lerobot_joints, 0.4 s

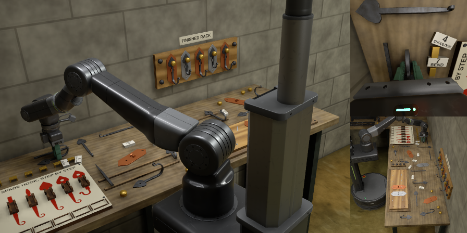R joints -16 78 34 0 68 -67, 777 140 813, 0 0 -100, -99 12 0, 20. Torso joints 501. Base. Camera -518 598 1572, 69 -58 -43, -66 -74 -5
{"j1.pos": -16.2, "j2.pos": 78.2, "j3.pos": 33.7, "j4.pos": -0.1, "j5.pos": 68.0, "j6.pos": -67.1, "grip.pos": 18, "t1.pos": 501.1, "forward.pos": 0.0, "left.pos": 0.0, "turn_left.pos": 0.0}

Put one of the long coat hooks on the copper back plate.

{"j1.pos": -16.2, "j2.pos": 77.7, "j3.pos": 34.0, "j4.pos": -0.1, "j5.pos": 68.2, "j6.pos": -67.1, "grip.pos": 0, "t1.pos": 501.3, "forward.pos": 0.0, "left.pos": 0.0, "turn_left.pos": 0.0}
